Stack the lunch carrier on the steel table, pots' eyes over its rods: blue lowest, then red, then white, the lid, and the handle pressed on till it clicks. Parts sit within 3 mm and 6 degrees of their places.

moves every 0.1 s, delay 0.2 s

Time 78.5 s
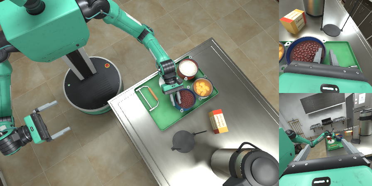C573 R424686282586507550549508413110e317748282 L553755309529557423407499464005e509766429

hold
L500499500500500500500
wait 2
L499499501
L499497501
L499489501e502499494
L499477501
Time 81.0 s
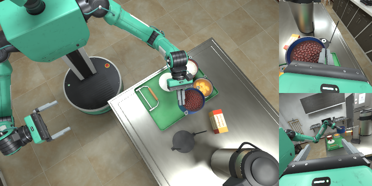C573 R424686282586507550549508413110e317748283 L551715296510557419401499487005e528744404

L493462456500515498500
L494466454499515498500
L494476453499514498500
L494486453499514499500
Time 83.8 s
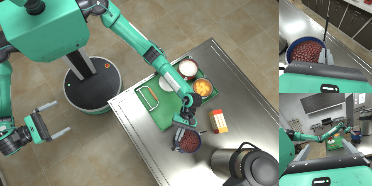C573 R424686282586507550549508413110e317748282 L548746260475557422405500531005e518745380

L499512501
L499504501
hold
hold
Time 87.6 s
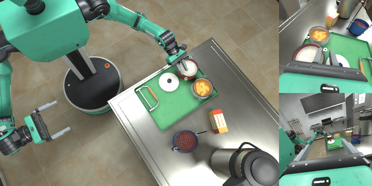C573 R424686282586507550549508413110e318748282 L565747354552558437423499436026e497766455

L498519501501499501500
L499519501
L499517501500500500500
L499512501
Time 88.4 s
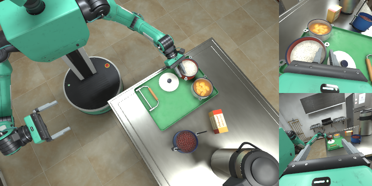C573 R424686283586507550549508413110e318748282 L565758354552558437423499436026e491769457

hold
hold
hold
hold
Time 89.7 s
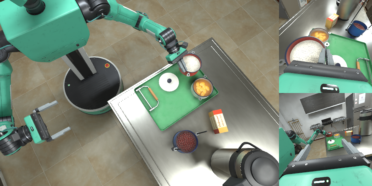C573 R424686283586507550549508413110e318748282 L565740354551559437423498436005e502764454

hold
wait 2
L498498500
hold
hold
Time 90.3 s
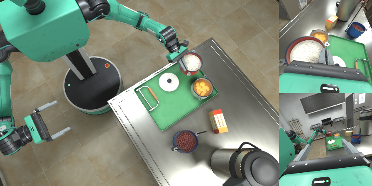C573 R424686283586507550549508413110e318748282 L565739354551559437423498436005e503764454

hold
L497490493501502498500
L495482483501504498500
L493475471501507499500
L492472462500509500500
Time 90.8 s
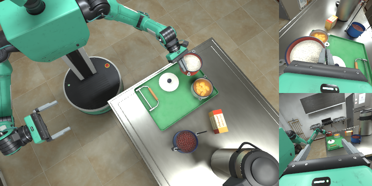C573 R424686283586507550549508413110e317748282 L565737351550559437422499437005e506762451

L492470458500510499500e531483465
L491470456500510499500
L490471456500510499500
L490471455500510499500
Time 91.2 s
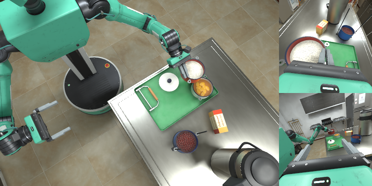C573 R424686282586507550549508413110e317748282 L562727335542559431415499448005e519755438

L490473454500510499500
L490474454500510499500e513485452
L490475454500510499500
L490475453500510499500
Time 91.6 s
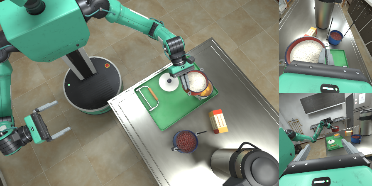C573 R424686283586507550549508413110e317748282 L559716315531559426408499461005e528747419

L489475452500510499500
L489476452499510499500
L489478452499510499500e498483451
L490480452500510499500
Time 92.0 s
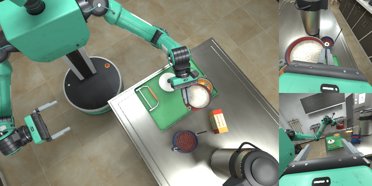C573 R424686282586507550549508413110e317748283 L555707295520560422403499475005e531738400

L489481450500511499500
L489483450499510499500
L489489451499510499500
L490496455500509499500
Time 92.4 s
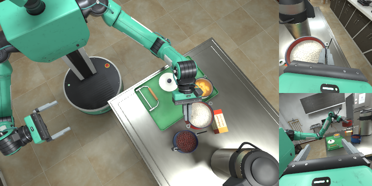C573 R424686282586507550549508413110e317748282 L551699274507560420400499490005e529730381

L492504467500507499500
L494509480499505499500e490500484
L497507491499503499500
hold
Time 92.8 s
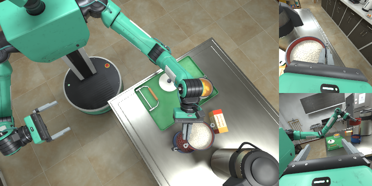C573 R424686282586507550549508413110e317748282 L548700257498560420400499502005e525725370

hold
L498498502
L498500501
L499509502499500499500
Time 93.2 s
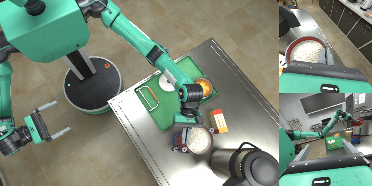C573 R424686282586507550549508413110e317748282 L548701255497559420400499504005e525725369

L500519502
L500526502
L500527502
L499523502
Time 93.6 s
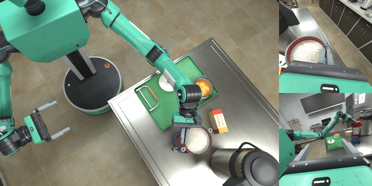C573 R424686282586507550549508413110e317748282 L548707255497559419400500504005e524730372

L499517502
L499515502
L499520502e493512502
L499530501499500500500
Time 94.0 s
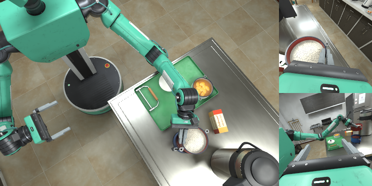C573 R424686282586507550549508413110e317748282 L548717255497559419400500504005e523735375

L499539501
L499539501
L499533501
L499523501
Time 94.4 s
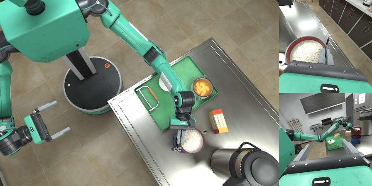C573 R424686282586507550549508413110e317748283 L548732255496558419400499504005e519742379

L499514502
L499504502
hold
L499500501
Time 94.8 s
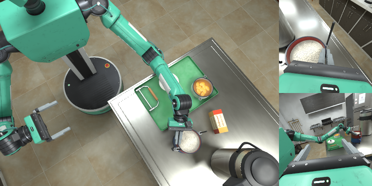C573 R424686282586507550549508413110e317748282 L548741255497558419400499504005e518745381

hold
L499501501500500500521
hold
hold
hold
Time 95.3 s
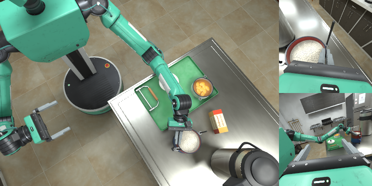C573 R424686282586507550549508413110e317748283 L548741256496558419400499504017e518745381

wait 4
L500498501
hold
hold
hold
L500488501
L501476504500499500500e502493493
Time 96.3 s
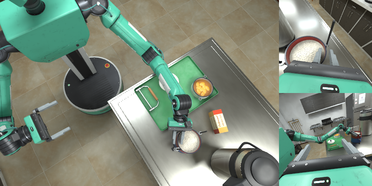C573 R424686282586507550549508413110e317748282 L548741255497558419400499504026e518745381

L506468514500495500500
L513469526500491500500
L520479538499488500500
L523492545499487500500
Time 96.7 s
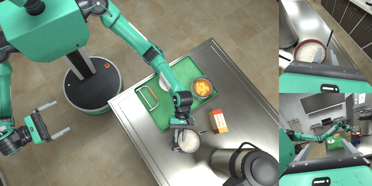C573 R424686282586507550550508414110e317748282 L551730261502558419400500497026e521743382

L525503548500487500500
L526506549500487500500e503513538
L524510547499488500500e499514537
L524513547499487500500e498513538
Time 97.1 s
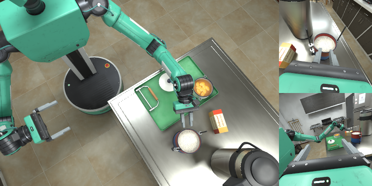C573 R424686283586507550549508413110e317748282 L561730280518558420402499478026e524747398

L524515547500487500500e497511539
L524516547500487499500e495511537
L524517546500487499500
L523519546500487500500
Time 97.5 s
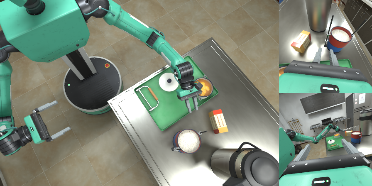C573 R424686283586507550549508413110e317748282 L572736300533557424408499460026e523752415

L522520543499488500500
L520521541499488500500
L515519531500490500500
L509515520500493500500
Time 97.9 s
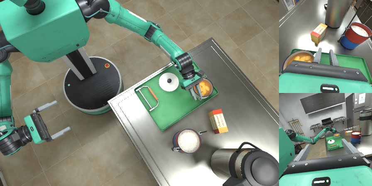C573 R424686283586507550549508413110e317748282 L582745319546556431417499444026e519757430

L504508509
hold
hold
hold
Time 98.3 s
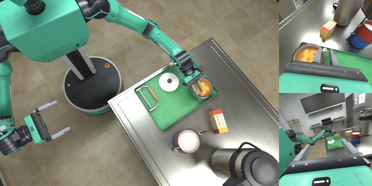C573 R424686282586507550549508413110e317748282 L584749324550556434421499439026e516758434

hold
hold
hold
L498499500
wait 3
L500506501
L500515501
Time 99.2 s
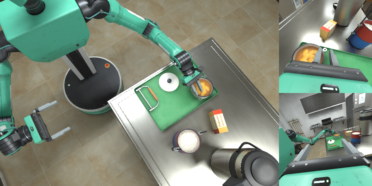C573 R424686283586507550549508413110e317748282 L584749324550556434421499439026e516758434

L499521501
L499520501500499499500
L499516501
L499512501
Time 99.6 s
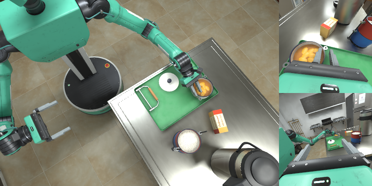C573 R424686283586507550549508413110e317748282 L584756324550556434421499439026e513761435

L499505500
hold
hold
L499499501500500500474
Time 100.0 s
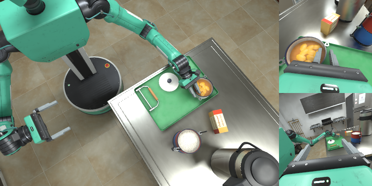C573 R424686283586507550549508413110e317748282 L584761324551556434421499439026e512762435

hold
hold
hold
hold
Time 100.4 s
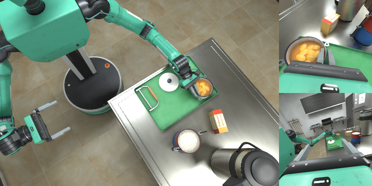C573 R424686283586507550549508413110e317748282 L584761324551556434421499439005e512762435

hold
L499488501
L499476501
L499464500e512491492
L498460501e513490491
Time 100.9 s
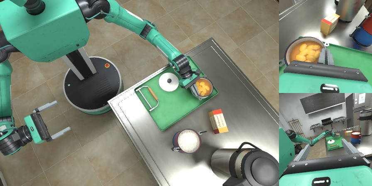C573 R424686282586507550549508413110e317748282 L584757324550556434421499438005e513761435

L499463501e513489492
L499472501e510490494
L499485501e505495496
L499493501
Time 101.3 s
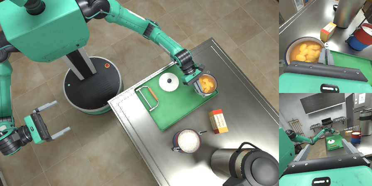C573 R424686282586507550549508413110e317748282 L584743324550556434421499439005e518757432

hold
hold
L497486499500503499500
L495473495500506499500
L491460488500509499500
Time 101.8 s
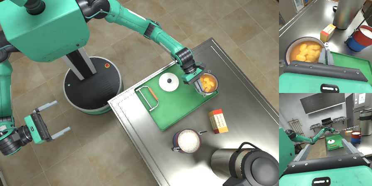C573 R424686283586507550549508413110e317748282 L584742324550556434421499439005e519756432

L487455481500511499500
L483454473500512498500
L480458467500513499500e516481464
L478464462500513499500
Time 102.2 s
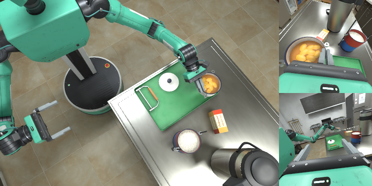C573 R424686283586507550549508413110e317748282 L581725317541556428413499450005e527747425

L476468458500512499500
L474472456500512499500
L473476455499512499500
L473480454499512499500e497488454
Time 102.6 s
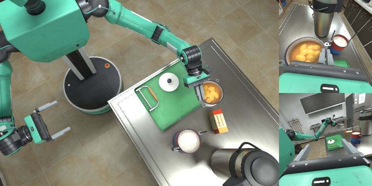C573 R424686282586507550549508413110e317748282 L572712300527556422406499467005e532740408

L473483453499512499500e494489454
L472486452499512499500e493487456
L472489452499512499500e491486457
L472493453500512499500e489487459
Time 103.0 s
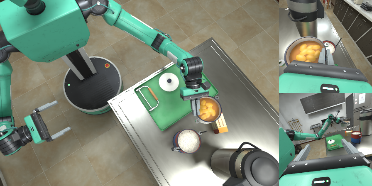C573 R424686282586507550549508413110e317748282 L561704280512555417401499485005e530734389

L474497456500512499500
L480501465499509499500
L486504477499506499500
L492503490
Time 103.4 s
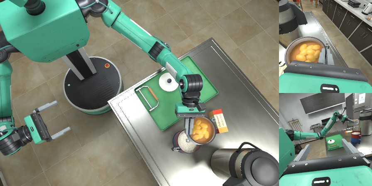C573 R424686282586507550549508413110e317748282 L550702260498555416400500502005e526729375

hold
hold
hold
hold
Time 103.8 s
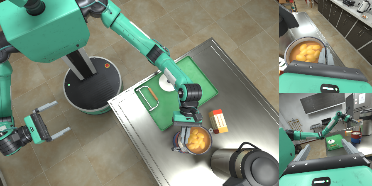C573 R424686282586507550549508413110e317748282 L547704255495555416400500506005e525729373

hold
L500499501
L500499502
hold
L499498502499500499500
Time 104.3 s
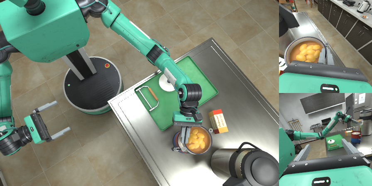C573 R424686282586507550549508413110e317748282 L548704255495555416400500506005e525729373

hold
hold
L500507501
L500517501
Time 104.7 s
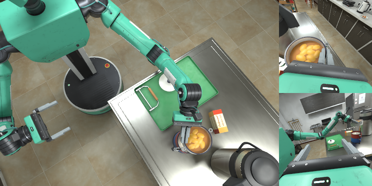C573 R424686282586507550549508413110e317748282 L548704256495554416400500506005e525729373

L500523502
L499522502
L499518502
L499515501e495508500
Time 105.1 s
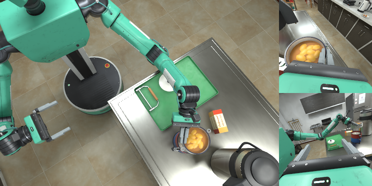C573 R424686282586507550549508413110e317748282 L548713256495554416400500506005e524734376

L499515501e494508499
L499519501
L499523502
L500524502
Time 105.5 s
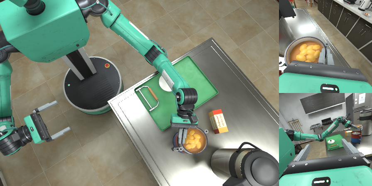C573 R424686282586507550549508413110e317748283 L548721255495554416400500506005e522738377

L499518502
L499511501
hold
L499501501
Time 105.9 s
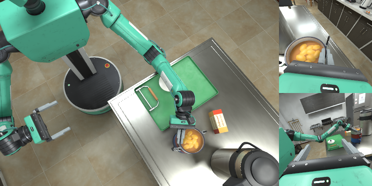C573 R424686282586507550549508413110e317748283 L548729256495554416400500506005e521742380

L499500501500500500500
hold
L499501501500500501521
hold
hold
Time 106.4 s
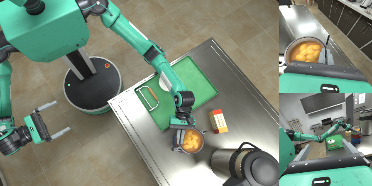C573 R424686282586507550549508413110e317748283 L548730256495554416400500506007e521741380

hold
hold
hold
L500487502
L500475505
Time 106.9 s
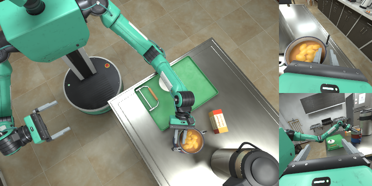C573 R424686282586507550549508413110e317748283 L548730256495554416400500506026e521742380

L499470519500497500500e506496505
L498476535501494500500
L499489549501493500500
L500500555501493500500
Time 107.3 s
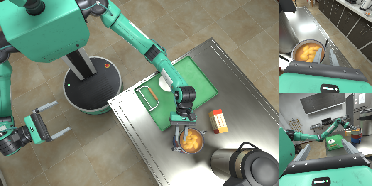C573 R424686282586507550550508414110e317748282 L548720263498555416400500502026e523741383

L499511556501493500500e502520548
L499515554501493500500e498519548
L498518554501492501500e496518550
L498519554501492501520e495515552
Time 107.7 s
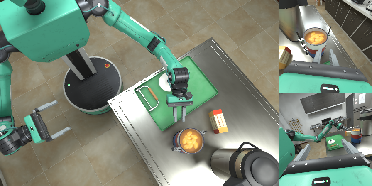C573 R424686283586507550550508413110e317748282 L548723286507556417400500491026e525748404

L499521554502493500500e492514553
L499522553502493500500
L499524552501493500500
L499525552501493500500
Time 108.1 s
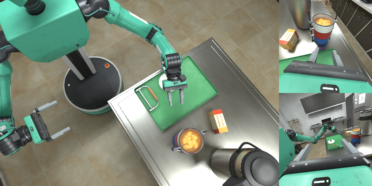C573 R424686283586507550550508413110e317748282 L547732308516557419402500480046e522754426

L499525551501493501500
L499526551502492501500e471511547
L499528549502492500500
L499527545501493500500
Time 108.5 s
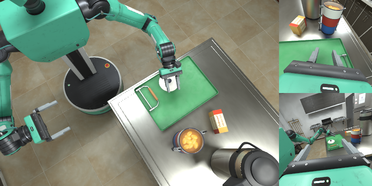C573 R424686283586507550550508413110e317748282 L547742330524558422405499470046e512758449

L499524535501494500500
L500519524501496500500
L500511512
hold
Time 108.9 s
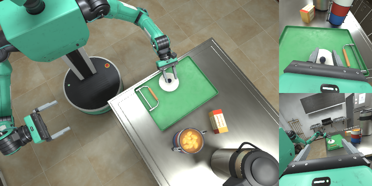C573 R424686283586507550549508413110e317748283 L547752344530559425408499462046e499762462

hold
hold
L498506501500499500500
L497512500
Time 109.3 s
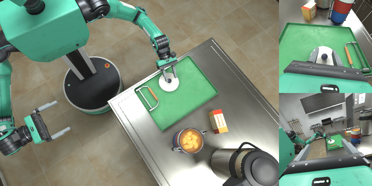C573 R424686282586507550549508413110e318748282 L547754345531559426408499462046e498762463

L498517500
L499517501
L499514501
L499509501
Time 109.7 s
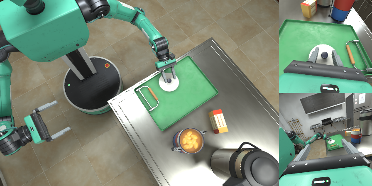C573 R424686282586507550549508413110e318748282 L547760345531559426408499461046e494764464

L499505501
hold
hold
L499498500500500500460
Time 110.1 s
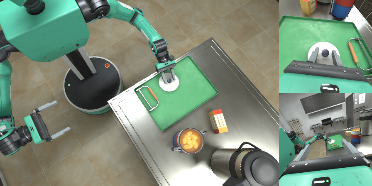C573 R424686282586507550549508413110e317748282 L547763345531559426408499461046e492765465

L499498500500500500460
L499499501500500500462
hold
hold
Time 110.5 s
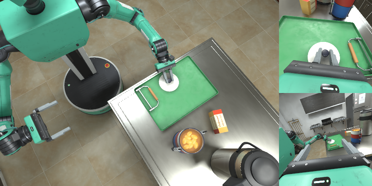C573 R424686282586507550549508413110e317748282 L546763345531559426408499461025e493765464

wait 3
L500491500
L500481500
L499472501
L499468501
